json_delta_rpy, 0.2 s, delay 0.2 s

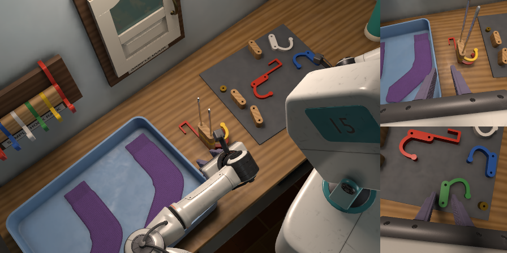R 310 -462 27, 33 -9 -94, -27 -96 0, 42. L 438 -18 155, 56 -16 -82, -27 -96 0, 39. Base. Camera 98 384 1331, 33 -34 -88, -81 -59 -8

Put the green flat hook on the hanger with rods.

{"right": {"position": {"x": 0.0, "y": -0.1, "z": -0.4}, "rotation": {"roll": 0.0, "pitch": 0.5, "yaw": 0.0}, "grip": 0.02}}
